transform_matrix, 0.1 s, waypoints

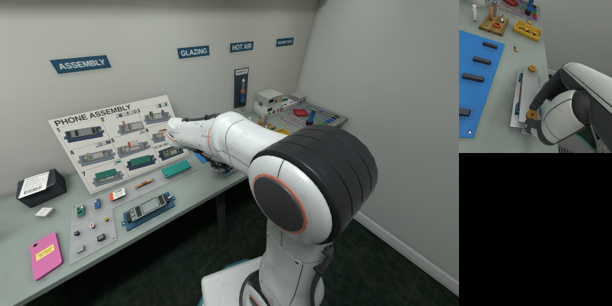R 543 21 53, 20 0 -98, -1 -100 0, 7, tips 21 47 175, 24 85 178, 9 64 89, -15 61 79, -31 59 72. Camera 22 132 580, 73 -22 -65, -29 -96 0
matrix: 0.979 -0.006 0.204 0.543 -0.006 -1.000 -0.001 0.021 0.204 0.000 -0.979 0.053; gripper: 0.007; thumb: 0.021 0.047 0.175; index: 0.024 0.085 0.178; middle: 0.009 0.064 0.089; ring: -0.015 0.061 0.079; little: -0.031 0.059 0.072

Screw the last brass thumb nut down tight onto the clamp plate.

matrix: 0.977 -0.049 0.207 0.543 -0.048 -0.999 -0.011 0.021 0.207 0.001 -0.978 0.053; gripper: 0.000; thumb: 0.029 0.074 0.166; index: 0.027 0.058 0.167; ring: -0.015 0.062 0.079; little: -0.030 0.059 0.073
